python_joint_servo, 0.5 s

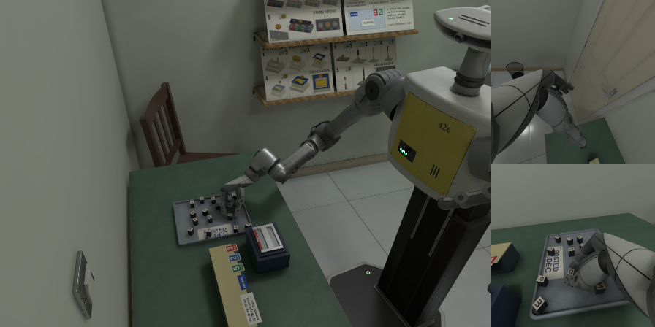R joints 0 38 -21 114 12 -51 83, 588 -304 31, 32 52 -79, 85 -53 0, 6, tips 16 34 135, 17 66 136, 7 47 80, -11 44 71. L joints 16 126 15 113 -83 76 -45, 501 378 583, 68 -32 -66, -19 -94 27, 104, tips 9 10 133, 25 -112 135, 6 -113 135, -11 -113 131. Torso joints 764. Base. Camera 888 542 939, -31 -73 -61, -92 39 0
right.servo_j([0.001, 0.655, -0.361, 1.989, 0.208, -0.891, 1.442])
right.gripper.move(0.006)
right.move_thumb(0.016, 0.034, 0.135)
right.move_index(0.017, 0.066, 0.136)
right.move_middle(0.007, 0.047, 0.080)
right.move_ring(-0.011, 0.044, 0.071)
left.servo_j([0.284, 2.201, 0.269, 1.973, -1.447, 1.331, -0.793])
left.gripper.move(0.104)
left.move_thumb(0.009, 0.010, 0.133)
left.move_index(0.025, -0.112, 0.135)
left.move_middle(0.006, -0.113, 0.135)
left.move_ring(-0.011, -0.113, 0.131)
torso.move(0.764)
base.move(0.000, 0.000, 0.000)

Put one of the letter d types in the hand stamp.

right.gripper.move(0.000)
right.move_thumb(0.017, 0.049, 0.130)
right.move_index(0.019, 0.050, 0.131)
right.move_middle(0.007, 0.047, 0.076)
right.move_ring(-0.011, 0.044, 0.069)
